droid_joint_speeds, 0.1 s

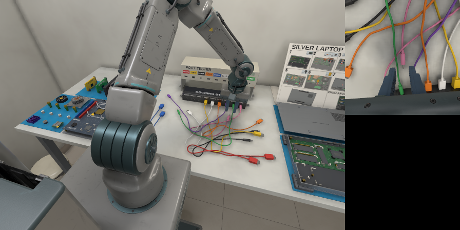R joints -2 46 -41 107 54 40 -67, 524 -239 56, 14 -1 -99, 7 100 0, 24. Torso joints 595. Base. Camera -144 -176 550, 73 24 -64, 29 -96 -3

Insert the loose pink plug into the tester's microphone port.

[0.02, -0.02, 0.04, 0.06, 0.02, -0.06, -0.04, 0.78, 0.007, 0.000, 0.000, 0.00]
